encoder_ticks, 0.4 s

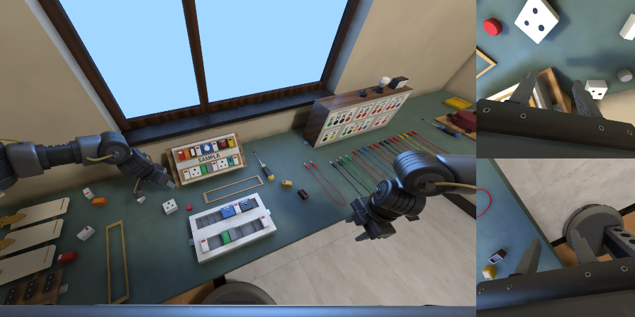R joints 95 63 -121 132 -68 -16 59, 341 -385 122, 0 0 -100, -99 -11 0, 50. L joints 80 48 -106 100 -53 -18 114, 547 310 82, 27 -13 -95, 40 91 -1, 60. Torso joints 791. Base. Head 0 48. Camera 128 1 706, 67 0 -74, 0 -100 0
3125,2770,671,3549,1274,1866,2714,50,2963,2592,848,3189,1450,1848,3342,60,791,0,0,2048,2049,2594

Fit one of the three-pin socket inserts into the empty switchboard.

3124,2770,671,3548,1274,1866,2713,50,2929,2586,861,2962,1557,1899,3292,60,792,0,0,2048,2048,2594
